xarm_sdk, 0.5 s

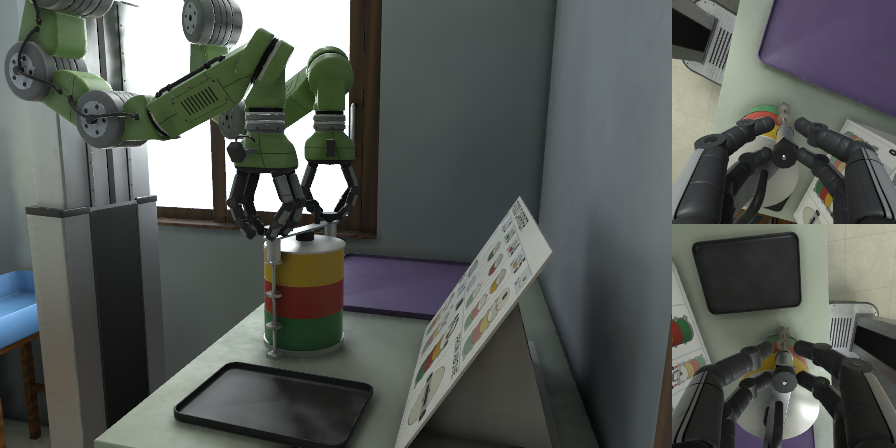R 460 -191 223, 0 0 -100, -100 -3 0, 19, tips 19 -18 146, 18 18 146, -18 20 147, -18 -20 147. L 475 9 224, 0 0 -100, 89 46 0, 19, tips 18 18 146, 18 -17 145, -18 -20 147, -18 21 147. Base. Camera 878 -874 384, -40 90 -19, 91 40 1
right.set_servo_cartesian([460.1, -191.2, 222.9, 179.9, -0.2, -88.3])
right.set_gripper_position(130)
right.move_thumb(18.7, -17.5, 146.2)
right.move_index(18.4, 17.7, 145.9)
right.move_middle(-18.4, 20.2, 146.8)
right.move_ring(-18.4, -20.0, 146.7)
left.set_servo_cartesian([474.9, 8.6, 223.5, -180.0, -0.1, 117.4])
left.set_gripper_position(128)
left.move_thumb(18.1, 17.6, 145.8)
left.move_index(18.4, -17.4, 145.4)
left.move_middle(-18.4, -19.7, 146.7)
left.move_ring(-18.4, 20.6, 146.8)
base.move(0.0, 0.0, 0.0)

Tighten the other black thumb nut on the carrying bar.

right.set_servo_cartesian([456.6, -190.5, 223.4, 179.7, -0.2, -100.6])
right.set_gripper_position(0)
right.move_thumb(18.7, -8.1, 142.8)
right.move_index(18.4, 4.3, 141.0)
right.move_middle(-18.4, 1.0, 139.0)
right.move_ring(-18.4, -1.5, 138.7)
left.set_servo_cartesian([490.0, 9.3, 223.5, -179.8, -0.2, 71.2])
left.set_gripper_position(2)
left.move_thumb(18.2, 11.0, 143.2)
left.move_index(18.4, -7.1, 141.7)
left.move_middle(-18.4, -5.6, 141.2)
left.move_ring(-18.4, 6.1, 141.3)
base.move(0.1, 0.1, 0.0)
